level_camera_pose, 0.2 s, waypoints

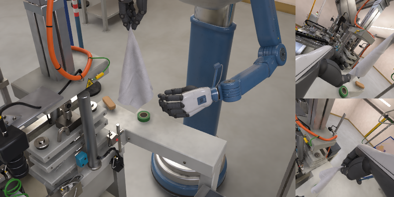R -63 602 1204, -3 100 1, -98 -3 18, 0, tips 23 64 174, 29 80 178, 6 69 177, -18 70 173, -39 73 155. L 70 895 1128, -81 31 50, 55 11 83, 29, tips 22 -41 176, 30 -91 178, 5 -92 178, -18 -92 173, -39 -94 155. Camera 1087, 0 63 78, 100 1 0
R484650551497600501402497518000t500500500i500500500m500500500r500500500l500500500 L517724532419531550555511583029t500500500i500500500m500500500r500500500l500500500

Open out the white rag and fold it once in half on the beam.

R484650551497600501406497533000t502525487i500480492m500495497l501500500 L517725533413519546548505588028r500501500
